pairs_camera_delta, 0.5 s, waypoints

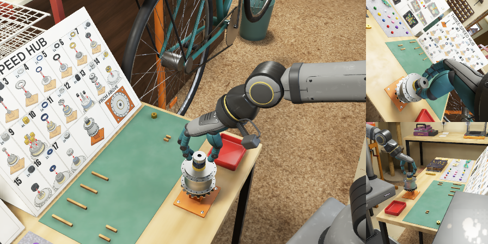R 35 67 792, 0 74 67, -97 -17 20, 30, tips 13 18 104, 20 60 106, 5 60 106. Camera 722, 1 -74 -68

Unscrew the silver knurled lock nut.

position x=-1 y=-1 z=+0 rotation rx=+0.4 ry=+52.7 rz=+48.8 grip=-1 thumb thumb_x=+0 thumb_y=+0 thumb_z=+0 index index_x=+0 index_y=+0 index_z=+0 middle middle_x=+0 middle_y=+0 middle_z=+0
